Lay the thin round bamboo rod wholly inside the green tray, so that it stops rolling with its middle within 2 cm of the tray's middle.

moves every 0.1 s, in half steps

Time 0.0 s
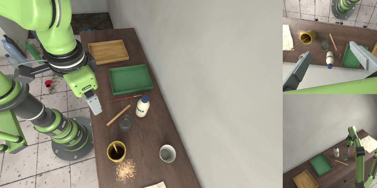C560 R471587294500600500437500577104

hold
R503502496495498503500
R506506489486494507500
R510510482478488510500
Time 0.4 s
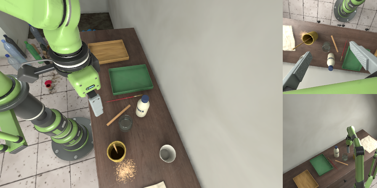C560 R472588293497600493434503575104

R511512478473486513500
R513510476471484514500
R515510475468484516500
R517508475468484516500
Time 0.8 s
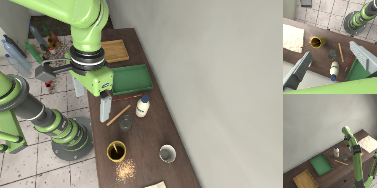C560 R475590287488595471425511566104

R517508475468484516500
R517506475469484514500
R517506475469484514500
R517504475471484514500
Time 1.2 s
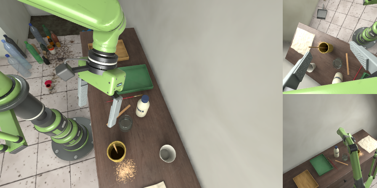C560 R478591282484584448417516553104

R517504475470484516500
R519504477468484516500
R519504477468484516500
R519504477468484516500
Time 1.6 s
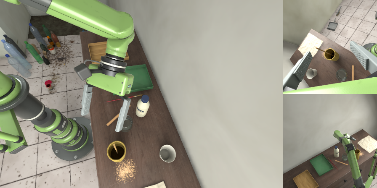C560 R482592277482568429409517539104

R519506477469484514500
R519506477469484514500
R519506477468484516500
R519508479470484516500
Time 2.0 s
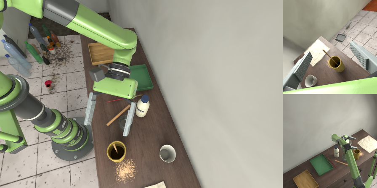C560 R487593272485547413404514524104

R519510479470484516500
R519510479469484514500
R516512481469484514500
R516514483471484514500
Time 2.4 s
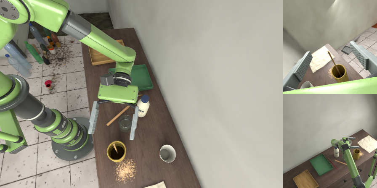C560 R490596268492525404401507510104

R514516482472484515500
R511514486477488512500
R508512489482492509500
R505508495489494504500
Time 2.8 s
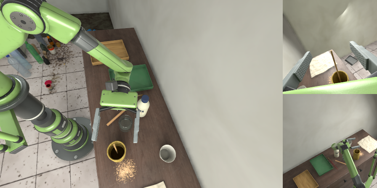C560 R493598266498509400400500502104

hold
hold
hold
R498516491500500500460
R497536483500500500460
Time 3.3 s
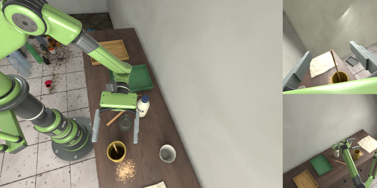C560 R492600265499509400400500501104

R498552479500500500460
R498560479
R498556479500500500460
R497546483500500500460
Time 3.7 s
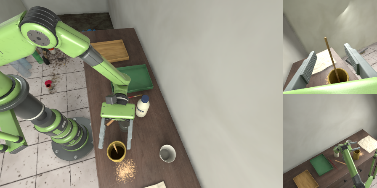C560 R492611261499508400400500501067

R500534488502500500460
R502524492502500500470
R499512496
hold
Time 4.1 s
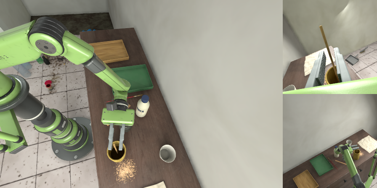C560 R492617259499509400400500501022

R500500500
hold
R500500500500500500477
hold
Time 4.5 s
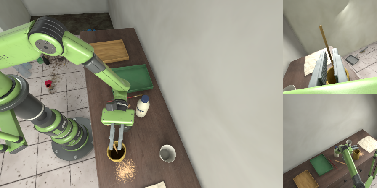C560 R492617259499509400400500501009

hold
hold
hold
hold
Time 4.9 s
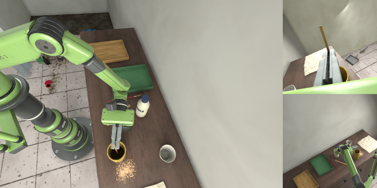C560 R492617259499509400400500501003

R500498500
R500482500
R500462500
R500436500
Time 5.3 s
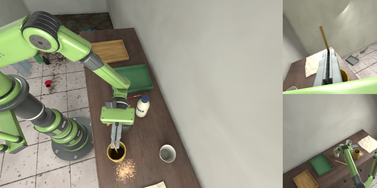C560 R492611259499509400400500501003

R500416500
R500400500
R500396500
R500414500
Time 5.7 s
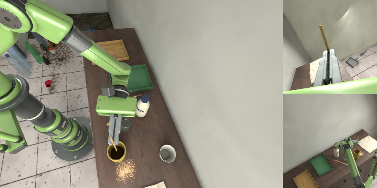C560 R492591259499509400400500501003

R500438500
R500466500
hold
hold
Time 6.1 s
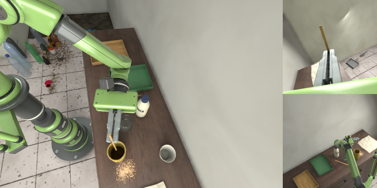C560 R492584259499509400400500501003

hold
hold
R501500516507504497500
R499500535515506495500
R499500555526508491500
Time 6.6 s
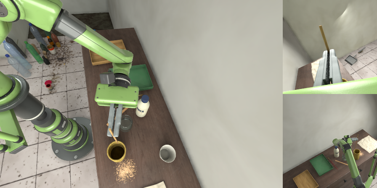C560 R492585263497516401400502504003

R498504571533510488500
R498512581533512486500
R499518584533512486500
R499524586535512487500
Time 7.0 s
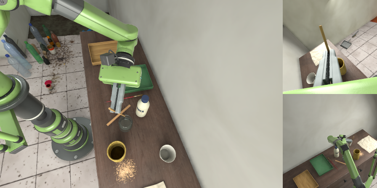C560 R491587280491541409401510514003

R500528590535512487500
R500536592535514489500
R500540590535512489500
R498546591535512487500
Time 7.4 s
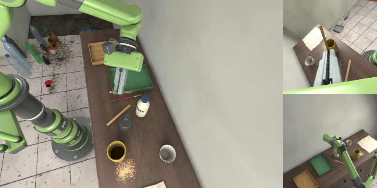C560 R491595300488563423404513525003

R500550592535512487500
R500556590535512487500
R500560590535512487500
R500564588535512487500
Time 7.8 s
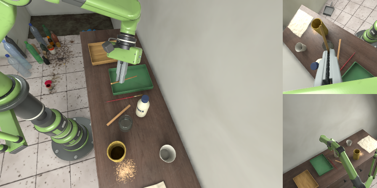C560 R491607319489581443408514538003

R501568586535512487500
R502570582535512487500
R502576580535512487500
R501578574535512487500
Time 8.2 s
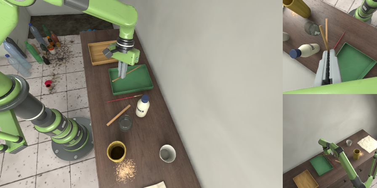C560 R491622336493594466413511549003

R500580569535512487500
R502576560533512488500
R501576553531510488500
R503576546529510488500
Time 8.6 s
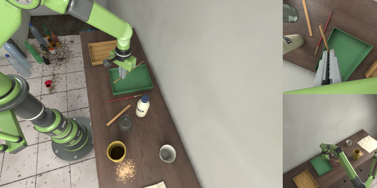C560 R491639349499599488419506558003

R502576539529510490500
R502572531526508491500
R501566525522506492500
R502562519513504495500
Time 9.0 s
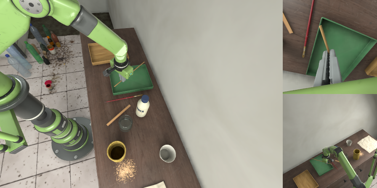C560 R491654355505600506422500563003

R502558513507502497500
R500546508
R499530504
R500516502
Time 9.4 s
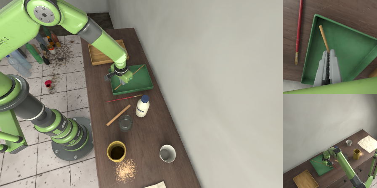C560 R491663357506600507423500563003

hold
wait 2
R500502500
R500506500
R502510500498500502500
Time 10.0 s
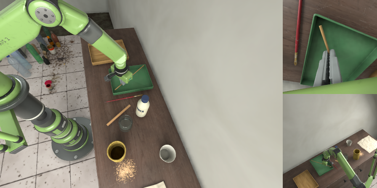C560 R491663357506600507423500563003

R502512500
R500512500
R500512500
R500512500498500502500
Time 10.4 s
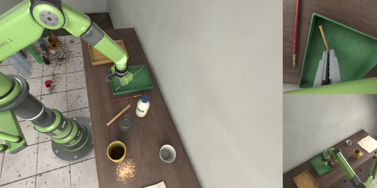C560 R491666357505600506423500563003

R500512500
R500510500
R500508500
hold
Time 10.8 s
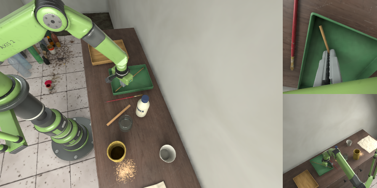C560 R491668357504600505423500563003

R500502500
hold
hold
R500500500500500502510
R500500500500500502507
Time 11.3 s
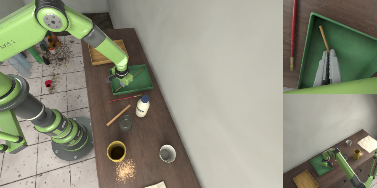C560 R491668357504600505423500563003

hold
hold
R500498500
R500492500
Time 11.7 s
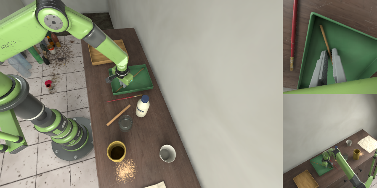C560 R491668357503600505423500563013

R500492500
hold
R500498500
hold
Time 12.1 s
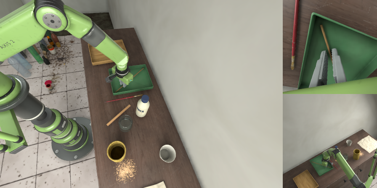C560 R491667357503600505423500563013

hold
R498478500500500500540
R498452500500500500540
R494428499500500498540
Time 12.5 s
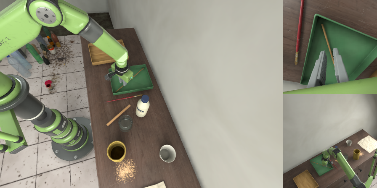C560 R491660357504600505423500563023

R489420496500500500540
R487426495500500500540
R489440496500500500540
R491458496500500500540
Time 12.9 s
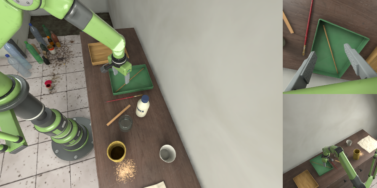C560 R489646356504600505423500563080

R493474496500500502531
R496488499
hold
R500500500
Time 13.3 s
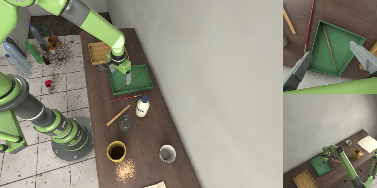C560 R488643356504600505423500563104

hold
hold
hold
hold
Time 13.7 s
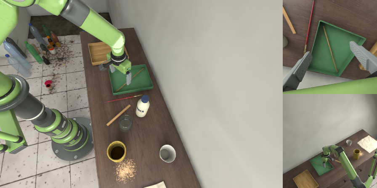C560 R488643356504600505423500563104

hold
hold
hold
hold
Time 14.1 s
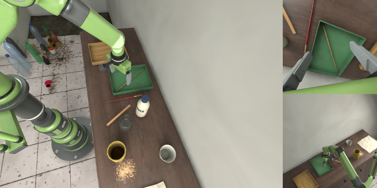C560 R488643356504600505423500563104

done
